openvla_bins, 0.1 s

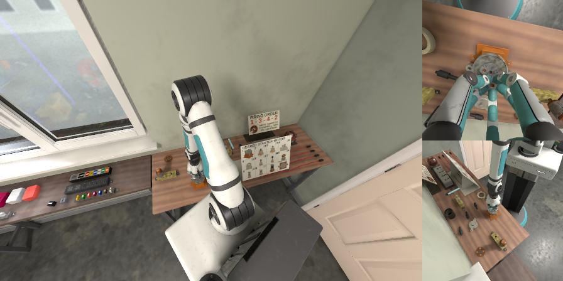R -98 225 956, 0 64 77, -88 -37 30, 15, tips 0 -15 146, 14 -5 146, 9 12 146, -9 13 146, -15 -5 146. Base. Camera 1008, 0 -64 -76

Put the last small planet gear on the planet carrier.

127 133 128 128 127 126 0 128 128 128 128 128 128 128 128 128 128 128 128 128 128 128 128 128 128
